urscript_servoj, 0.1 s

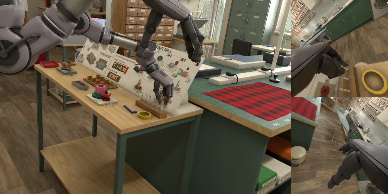R joints 5 3 135 3 -102 3, 429 -279 389, 1 0 -100, 100 -1 1, 96, tips 15 -12 123, 26 105 124, 5 106 125, -16 106 122, -40 102 103. L joints 19 8 58 46 -48 -60, 554 260 76, 10 -6 -99, -79 60 -12, 5, tips 15 -32 124, 22 -61 125, 5 -44 74, -11 -40 66, -27 -37 59. Torso joints 742. Base. Camera 302 -865 496, 14 93 -33, 99 -12 9
servoj([0.0822, 0.0567, 2.3591, 0.0460, -1.7838, 0.0449]) # right
rq_move(0) # right
set_thumb([0.015, -0.012, 0.123]) # right
set_index([0.026, 0.105, 0.124]) # right
set_middle([0.005, 0.106, 0.125]) # right
set_ring([-0.016, 0.106, 0.122]) # right
set_little([-0.040, 0.102, 0.103]) # right
servoj([0.3330, 0.1428, 1.0101, 0.7967, -0.8386, -1.0520]) # left
rq_move(241) # left
set_thumb([0.015, -0.032, 0.124]) # left
set_index([0.022, -0.061, 0.125]) # left
set_middle([0.005, -0.044, 0.074]) # left
set_ring([-0.011, -0.040, 0.066]) # left
set_little([-0.027, -0.037, 0.059]) # left
set_torso([0.742])
set_base([0.000, 0.000, 0.0000])

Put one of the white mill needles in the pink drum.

servoj([0.3325, 0.1430, 1.0110, 0.7959, -0.8390, -1.0515]) # left
rq_move(255) # left
set_thumb([0.015, -0.037, 0.124]) # left
set_index([0.022, -0.056, 0.125]) # left
set_middle([0.005, -0.043, 0.074]) # left
set_ring([-0.011, -0.040, 0.067]) # left
set_base([0.000, 0.000, -0.0003])
